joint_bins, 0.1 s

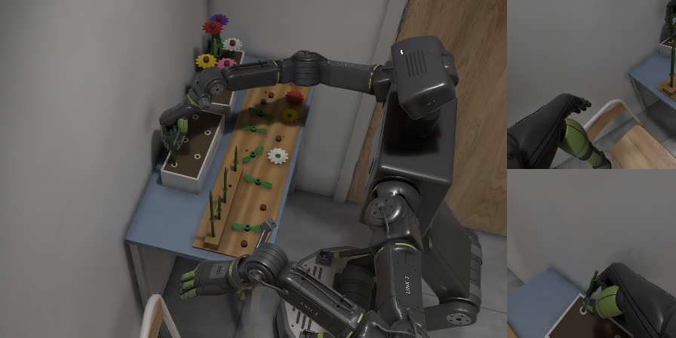R joints 68 20 -62 66 67 -53 30, 647 -21 919, -7 42 -91, 96 26 4, 0, tips 17 38 124, 17 56 126, 6 45 63, -10 43 55, -22 42 51. L joints 54 104 -38 116 94 -67 19, 382 448 1071, 0 0 -100, -100 0 0, 96, tips 15 12 123, 21 -106 124, 4 -106 125, -13 -107 122, -28 -104 102. Torso joints 395. Base. Camera 221 992 2254, 11 -60 -80, -97 -25 5

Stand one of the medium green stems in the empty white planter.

128 128 128 128 128 128 128 1 128 125 129 128 131 129 128 128 128 128 128 128 128 128 128 128 128 128 128 128 128 128 255 128 128 128 128 128 128 128 128 128 128 128 128 128 128 128 128 128 128 128
